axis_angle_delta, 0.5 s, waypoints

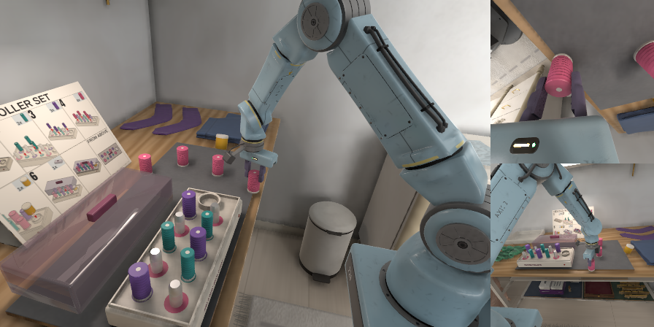R 463 -319 68, 0 0 -100, 94 -34 0, 36. Base. Camera 364 413 523, 13 -86 -50, -98 -19 7

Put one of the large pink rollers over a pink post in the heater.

position: 0.4 3.1 5.0; gripper: 2.7
base: 0.0 0.0 0.0
